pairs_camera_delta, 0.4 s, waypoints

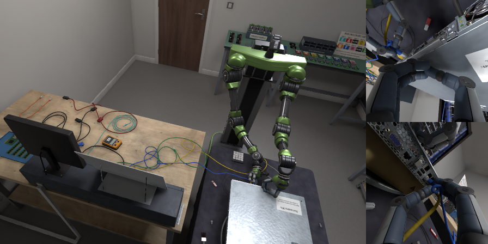R 452 403 1371, -47 36 -81, -25 -93 -26, 4, tips 0 5 136, 12 21 147, -12 32 147. L 500 424 1291, -55 64 53, 44 76 -47, 0, tips 0 4 128, 12 -4 126, -12 -4 130. Base. Camera 2107, 8 -70 -70

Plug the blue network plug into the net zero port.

R: position x=+7 y=-5 z=-1 rotation rx=+9.7 ry=+6.2 rz=+2.7 grip=-4 thumb thumb_x=+0 thumb_y=+11 thumb_z=-8 index index_x=+0 index_y=-26 index_z=-10 middle middle_x=+0 middle_y=+0 middle_z=+0 | L: position x=+0 y=+5 z=+5 rotation rx=+0.3 ry=+0.0 rz=+0.1 grip=+1 thumb thumb_x=+0 thumb_y=+0 thumb_z=+0 index index_x=+0 index_y=+0 index_z=+3 middle middle_x=+0 middle_y=+0 middle_z=+0 | base forward=+0 left=+0 turn_left=+0.0
